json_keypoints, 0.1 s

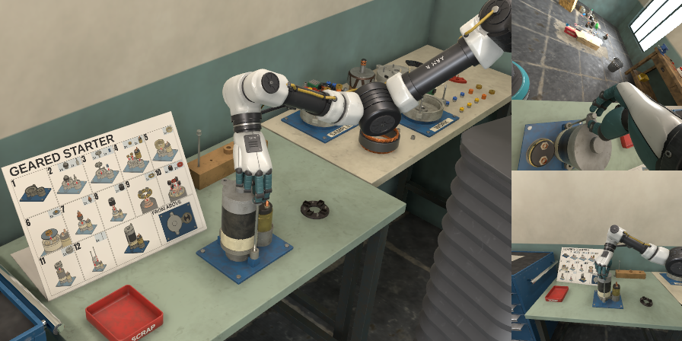R 524 -306 206, 0 0 -100, 28 96 0, 14, tips 15 32 124, 24 61 125, 7 61 125, -10 40 66, -21 39 60. Base. Camera 1197 760 1107, -44 -71 -56, -86 50 5
{"arm": {"points": [524.5, -306.1, 326.1, 519.8, -322.1, 206.1, 529.2, -289.5, 206.1], "thumb": [14.9, 32.2, 124.1], "index": [23.6, 61.3, 125.4], "middle": [6.6, 60.9, 125.0], "ring": [-9.6, 39.9, 66.3], "little": [-21.1, 38.8, 59.8]}, "base": [0.0, 0.0, 0.000]}

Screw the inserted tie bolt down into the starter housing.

{"arm": {"points": [524.7, -304.5, 325.2, 521.1, -317.4, 205.2, 528.7, -292.8, 205.1], "thumb": [14.9, 35.6, 124.1], "index": [23.6, 57.0, 125.3], "middle": [6.6, 55.9, 125.0], "ring": [-9.7, 40.0, 65.6], "little": [-20.8, 38.7, 59.8]}, "base": [-0.1, -0.1, 0.000]}
